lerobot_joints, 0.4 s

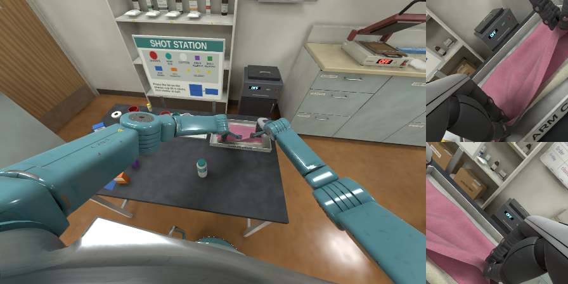R joints 52 7 -44 52 13 -44 29, 669 -103 54, 17 2 -99, 97 15 17, 0, tips 15 37 125, 21 50 126, 4 49 125. L joints 72 8 -98 52 41 -48 70, 619 66 26, -1 0 -100, -100 -2 1, 0, tips 14 -37 125, 21 -46 124, 4 -46 125. Torso joints 359. Base. Camera 125 17 609, 61 14 -78, 22 -98 0
{"right_j1.pos": 51.5, "right_j2.pos": 6.6, "right_j3.pos": -43.8, "right_j4.pos": 52.3, "right_j5.pos": 13.5, "right_j6.pos": -43.9, "right_j7.pos": 28.5, "right_grip.pos": 0, "right_thumb_x.pos": 15.3, "right_thumb_y.pos": 37.2, "right_thumb_z.pos": 125.2, "right_index_x.pos": 20.6, "right_index_y.pos": 50.3, "right_index_z.pos": 125.6, "right_middle_x.pos": 4.4, "right_middle_y.pos": 49.0, "right_middle_z.pos": 125.5, "left_j1.pos": 71.9, "left_j2.pos": 7.7, "left_j3.pos": -98.4, "left_j4.pos": 52.3, "left_j5.pos": 40.7, "left_j6.pos": -48.4, "left_j7.pos": 70.2, "left_grip.pos": 0, "left_thumb_x.pos": 14.4, "left_thumb_y.pos": -36.6, "left_thumb_z.pos": 125.3, "left_index_x.pos": 21.3, "left_index_y.pos": -45.6, "left_index_z.pos": 123.9, "left_middle_x.pos": 4.1, "left_middle_y.pos": -46.4, "left_middle_z.pos": 125.5, "t1.pos": 359.2, "forward.pos": 0.0, "left.pos": 0.0, "turn_left.pos": 0.0}

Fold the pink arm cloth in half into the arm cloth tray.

{"right_j1.pos": 51.5, "right_j2.pos": 6.6, "right_j3.pos": -43.8, "right_j4.pos": 52.3, "right_j5.pos": 13.5, "right_j6.pos": -43.9, "right_j7.pos": 28.5, "right_grip.pos": 0, "right_thumb_x.pos": 16.5, "right_thumb_y.pos": 50.9, "right_thumb_z.pos": 120.6, "right_index_x.pos": 19.8, "right_index_y.pos": 40.9, "right_index_z.pos": 121.8, "right_middle_x.pos": 4.8, "right_middle_y.pos": 45.1, "right_middle_z.pos": 123.7, "left_j1.pos": 72.3, "left_j2.pos": 10.0, "left_j3.pos": -98.6, "left_j4.pos": 57.1, "left_j5.pos": 35.4, "left_j6.pos": -49.0, "left_j7.pos": 75.1, "left_grip.pos": 0, "left_thumb_x.pos": 15.7, "left_thumb_y.pos": -50.9, "left_thumb_z.pos": 120.9, "left_index_x.pos": 20.3, "left_index_y.pos": -40.4, "left_index_z.pos": 121.4, "left_middle_x.pos": 4.5, "left_middle_y.pos": -42.9, "left_middle_z.pos": 123.6, "t1.pos": 359.3, "forward.pos": 0.0, "left.pos": 0.1, "turn_left.pos": 0.0}
